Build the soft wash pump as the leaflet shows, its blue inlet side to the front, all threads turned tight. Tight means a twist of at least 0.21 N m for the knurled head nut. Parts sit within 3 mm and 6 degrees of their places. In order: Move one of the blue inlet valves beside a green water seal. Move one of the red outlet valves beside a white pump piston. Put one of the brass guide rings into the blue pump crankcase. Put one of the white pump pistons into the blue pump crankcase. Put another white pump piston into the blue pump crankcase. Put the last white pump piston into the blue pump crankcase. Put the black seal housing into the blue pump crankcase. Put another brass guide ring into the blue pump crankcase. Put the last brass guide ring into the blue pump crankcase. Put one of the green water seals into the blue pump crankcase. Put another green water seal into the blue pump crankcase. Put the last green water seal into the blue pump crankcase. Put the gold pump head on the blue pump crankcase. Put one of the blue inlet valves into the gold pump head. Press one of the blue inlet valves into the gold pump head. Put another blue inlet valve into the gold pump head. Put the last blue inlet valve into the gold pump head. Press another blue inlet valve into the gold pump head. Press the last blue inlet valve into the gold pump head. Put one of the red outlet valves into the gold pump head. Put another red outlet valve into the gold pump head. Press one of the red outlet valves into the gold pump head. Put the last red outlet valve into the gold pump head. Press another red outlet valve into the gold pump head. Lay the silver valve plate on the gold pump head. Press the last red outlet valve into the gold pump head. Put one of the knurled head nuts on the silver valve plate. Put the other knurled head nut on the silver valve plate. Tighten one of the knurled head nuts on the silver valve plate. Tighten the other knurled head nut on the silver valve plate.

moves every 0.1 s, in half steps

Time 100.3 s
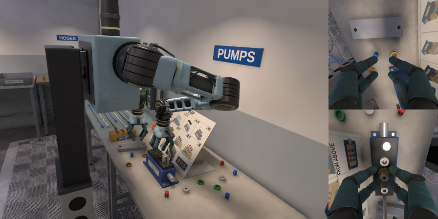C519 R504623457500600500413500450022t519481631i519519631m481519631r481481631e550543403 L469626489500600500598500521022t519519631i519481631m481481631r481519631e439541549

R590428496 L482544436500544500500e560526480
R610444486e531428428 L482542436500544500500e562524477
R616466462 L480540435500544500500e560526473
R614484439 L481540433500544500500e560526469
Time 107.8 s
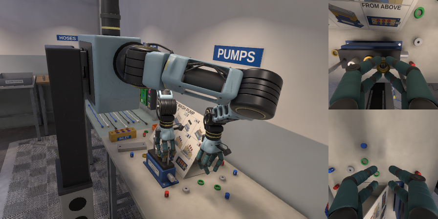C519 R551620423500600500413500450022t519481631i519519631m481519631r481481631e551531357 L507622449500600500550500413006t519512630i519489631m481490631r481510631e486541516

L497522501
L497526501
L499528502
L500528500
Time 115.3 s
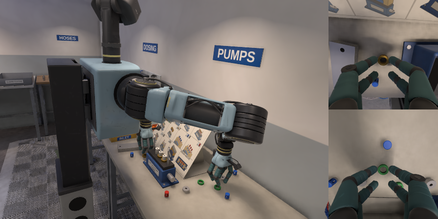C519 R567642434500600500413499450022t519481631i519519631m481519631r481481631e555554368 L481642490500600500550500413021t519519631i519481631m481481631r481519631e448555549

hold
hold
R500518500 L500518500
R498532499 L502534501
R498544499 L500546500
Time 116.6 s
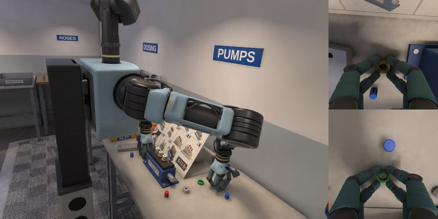C519 R567650434500600500413500450010t519487631i519513631m481513631r481486631e554558371 L481650490500600500550500413010t519513631i519486631m481486631r481514631e449561547

Li500503499m500503499r500497499
R498502499 L500504500i500503499m500503499
R498494499 L500498500
R498484499 L498486499t500499500
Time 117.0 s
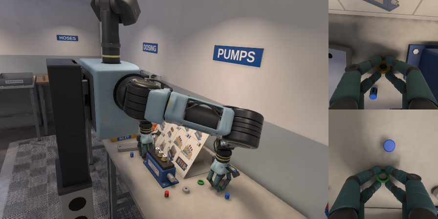C519 R567650434500600500413500450007t519488631i519511631m481511631r481488631e554558371 L481650490500600500550500413006t519512631i519489630m481488630r481512630e449561547

R499472502 L498474499
R500464500 L498466499r500498500
R498464499 L498464499
R498474499 L499474497i500502500
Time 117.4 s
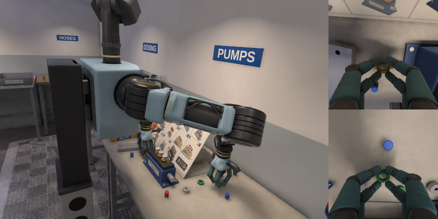C519 R567645434500600500413500450007t519488631i519511631m481511631r481488631e554556369 L481645490500600500550500413006t519511631i519489630m481489630r481511630e448558548

Lm500502500
hold
hold
hold
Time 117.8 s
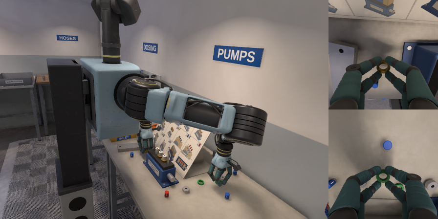C519 R567643434500600500413500450007t519488631i519511631m481511631r481488631e554555368 L481643490500600500550500413005t519511631i519490631m481489631r481511630e447557549

L501478498
L506452497
L518418492
L531392485
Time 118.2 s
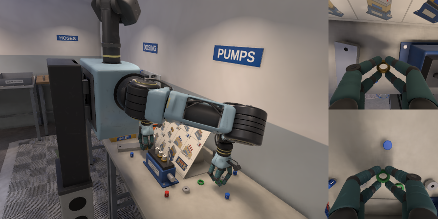C519 R567643434500600500413500450007t519488631i519511631m481511631r481488631e554555368 L482636490500600500550500413005t519511631i519490631m481489631r481511630e447554549

Re500486496 L541378479e516422500
R500502500 L546372473e529418493
Re502480496 L546374461e542418484
L547382446e556424476
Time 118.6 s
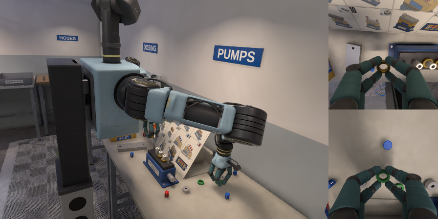C519 R567643434500600500413500450007t519488631i519511631m481511631r481488631e554555368 L489615486500600500550500413005t519511631i519490631m481489631r481511630e451544548

L542402421e583432456
L539432401e595442444
L531480399e597468436
L522528412
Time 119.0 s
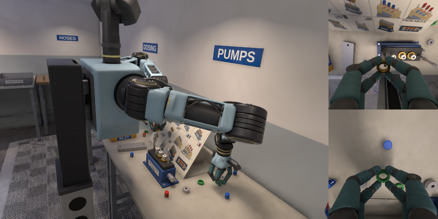C519 R567643434500600500413500450007t519488631i519511631m481511631r481488631e555554369 L496602472500600501550501413005t519511631i519490631m481489631r481511630e466536540

L511570442
L504596471
L499594488
L499578497
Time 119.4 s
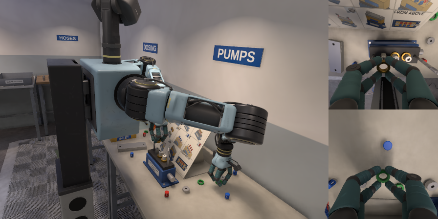C519 R567643434500600500413500450007t519488631i519511631m481511631r481488631e555554368 L498615464499600501550501413005t519511631i519490631m481489631r481511630e475543534

L498550499
hold
hold
hold
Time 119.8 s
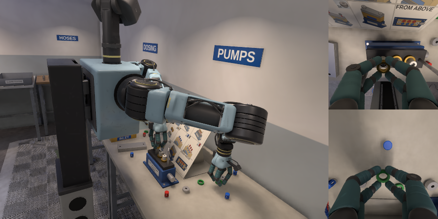C519 R567643434500600500413500450007t519488631i519511631m481511631r481488631e555554368 L498620464499600500550500413005t519511631i519490631m481489631r481511630e476546533

hold
L497504501
L497506501
L497508501
L497512501
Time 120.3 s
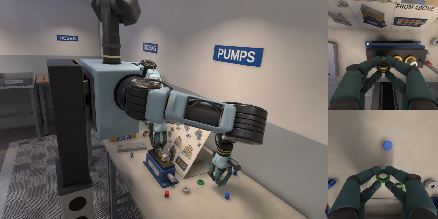C519 R567643434500600500413500450007t519488631i519511631m481511631r481488631e555554368 L498621464500600500550500413005t519511631i519490631m481489631r481511630e476546533

L498514499
L498514499
L498518499
L498522499
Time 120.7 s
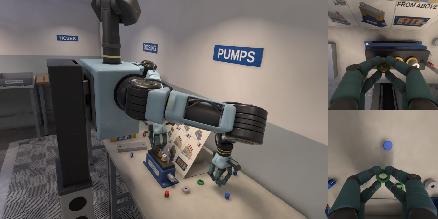C519 R567643434500600500413500450007t519488631i519511631m481511631r481488631e555554368 L498623464500600500550500413005t519511631i519490631m481489631r481511630e476547533

L497526501
L497530501
L497528501
L500524500
